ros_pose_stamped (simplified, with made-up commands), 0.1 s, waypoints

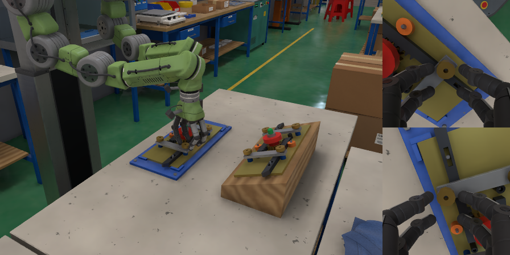R 575 -69 58, 0 0 -100, -96 27 0, 32, tips 19 -24 147, 18 24 146, -18 23 146, -18 -23 146. L 483 86 59, 0 0 -100, -64 77 0, 32, tips 19 24 147, 18 -24 146, -18 -24 146, -18 24 147. Base. Camera 1057 -898 598, -44 77 -45, 87 50 0
right_pose: {position: {x: 0.5747, y: -0.0690, z: 0.0584}, orientation: {x: -0.603, y: 0.797, z: 0.000, w: 0.001}}
right_gripper: {position: 0.0323}
right_thumb: {thumb_x: 0.0186, thumb_y: -0.0243, thumb_z: 0.1468}
right_index: {index_x: 0.0184, index_y: 0.0240, index_z: 0.1465}
right_middle: {middle_x: -0.0184, middle_y: 0.0234, middle_z: 0.1465}
right_ring: {ring_x: -0.0184, ring_y: -0.0232, ring_z: 0.1461}
left_pose: {position: {x: 0.4831, y: 0.0861, z: 0.0585}, orientation: {x: 0.340, y: -0.940, z: 0.001, w: 0.001}}
left_gripper: {position: 0.0319}
left_thumb: {thumb_x: 0.0185, thumb_y: 0.0239, thumb_z: 0.1466}
left_index: {index_x: 0.0184, index_y: -0.0240, index_z: 0.1463}
left_middle: {middle_x: -0.0184, middle_y: -0.0242, middle_z: 0.1465}
left_ring: {ring_x: -0.0184, ring_y: 0.0235, ring_z: 0.1467}
base: {forward: 0.0000, left: 0.0000, turn_left: 0.000}

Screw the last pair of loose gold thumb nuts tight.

right_pose: {position: {x: 0.5616, y: -0.0702, z: 0.0579}, orientation: {x: -0.850, y: 0.526, z: 0.001, w: 0.000}}
right_gripper: {position: 0.0330}
right_thumb: {thumb_x: 0.0186, thumb_y: -0.0240, thumb_z: 0.1460}
right_index: {index_x: 0.0184, index_y: 0.0244, index_z: 0.1465}
right_middle: {middle_x: -0.0184, middle_y: 0.0232, middle_z: 0.1464}
right_ring: {ring_x: -0.0184, ring_y: -0.0232, ring_z: 0.1460}
left_pose: {position: {x: 0.4724, y: 0.0921, z: 0.0579}, orientation: {x: 0.657, y: -0.754, z: 0.001, w: 0.001}}
left_gripper: {position: 0.0318}
left_thumb: {thumb_x: 0.0185, thumb_y: 0.0237, thumb_z: 0.1465}
left_index: {index_x: 0.0184, index_y: -0.0247, index_z: 0.1463}
left_middle: {middle_x: -0.0184, middle_y: -0.0235, middle_z: 0.1458}
left_ring: {ring_x: -0.0184, ring_y: 0.0236, ring_z: 0.1459}
base: {forward: 0.0001, left: 0.0002, turn_left: 0.000}
